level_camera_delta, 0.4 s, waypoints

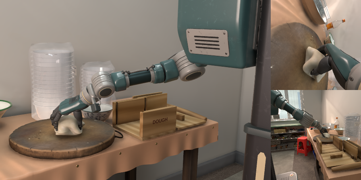R -239 391 1165, -16 91 38, -98 -12 -13, 64, tips 7 6 126, 21 83 126, 4 87 125, -12 91 122, -28 86 109. Base. Camera 446, 0 21 98, 100 -2 0

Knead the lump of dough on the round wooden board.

R500494501480525507446t509537494i500479496m500487498r500493500l500495501
